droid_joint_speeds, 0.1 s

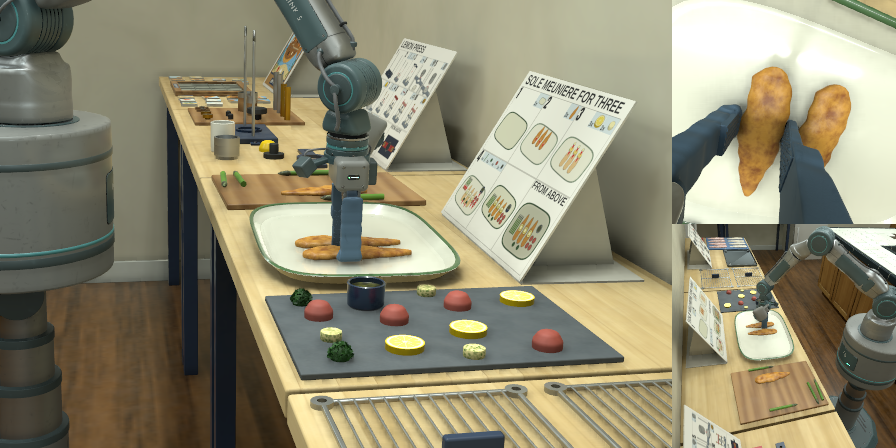R joints 41 53 91 6 38 -39, 491 -376 20, 1 8 -100, 12 99 8, 49. Torso joints 261. Base. Camera 33 -1804 430, 29 93 -25, 96 -29 3

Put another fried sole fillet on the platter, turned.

[0.00, 0.01, -0.01, 0.00, 0.01, 0.00, 0.29, 0.000, 0.000, 0.000, 0.00]
